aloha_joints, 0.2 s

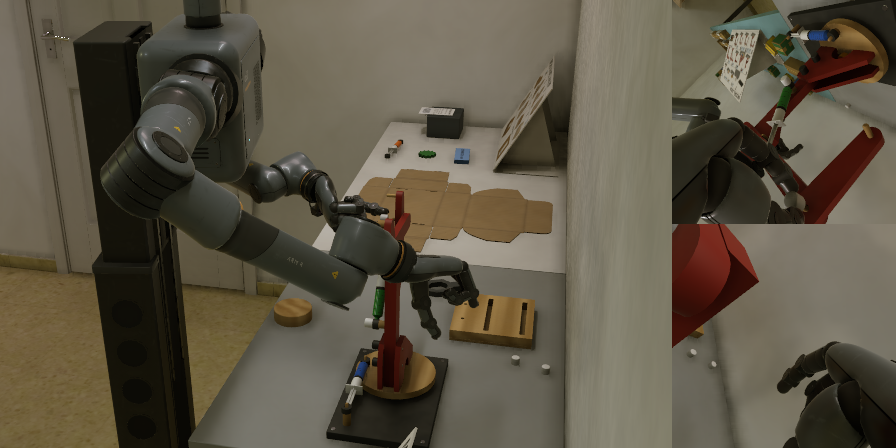R joints -9 94 -33 121 -36 -13 92, 483 -295 222, 41 -8 -91, 77 57 30, 48, tips 17 2 123, 27 90 125, 6 44 75, -13 41 67. L joints -33 30 -53 134 -20 -8 -89, 358 -14 267, 98 -18 1, 17 96 22, 3, tips 18 -32 123, 25 -59 124, 6 -44 66, -13 -42 58. Torso joints 759. Base. Camera 369 -1486 907, -6 91 -41, 100 6 -1
[-0.584, 0.520, -0.923, 2.345, -0.353, -0.134, -1.548, 0.03, 0.018, -0.032, 0.123, 0.025, -0.059, 0.124, 0.006, -0.044, 0.066, -0.013, -0.042, 0.058, -0.165, 1.632, -0.581, 2.113, -0.628, -0.235, 1.613, 0.50, 0.017, 0.002, 0.123, 0.027, 0.090, 0.125, 0.006, 0.044, 0.075, -0.013, 0.041, 0.067, 0.759, 0.000, 0.000, 0.000]

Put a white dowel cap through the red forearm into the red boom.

[-0.563, 0.518, -0.920, 2.341, -0.345, -0.145, -1.539, 0.00, 0.019, -0.038, 0.121, 0.025, -0.054, 0.123, 0.006, -0.044, 0.066, -0.013, -0.041, 0.059, -0.162, 1.631, -0.583, 2.112, -0.626, -0.234, 1.612, 0.50, 0.017, 0.003, 0.123, 0.028, 0.091, 0.125, 0.006, 0.044, 0.074, -0.013, 0.041, 0.066, 0.759, 0.000, 0.000, 0.000]
